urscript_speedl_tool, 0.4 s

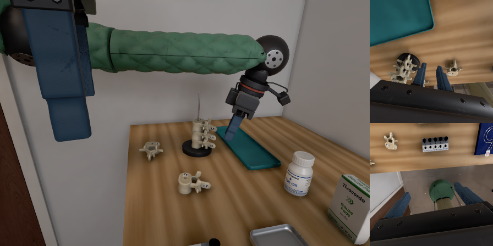R -93 48 178, 0 100 0, 36 0 -93, 110. L 124 223 497, -29 95 8, -26 0 -97, 26. Camera 337, 1 37 93, 100 -2 0

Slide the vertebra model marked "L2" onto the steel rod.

speedl(in_tool([0.000, 0.002, 0.000, 0.00, 0.00, 0.00]), a=5) # right
rq_move(0) # right
speedl(in_tool([0.004, 0.189, 0.091, -0.16, -0.28, -0.39]), a=5) # left
rq_move(195) # left
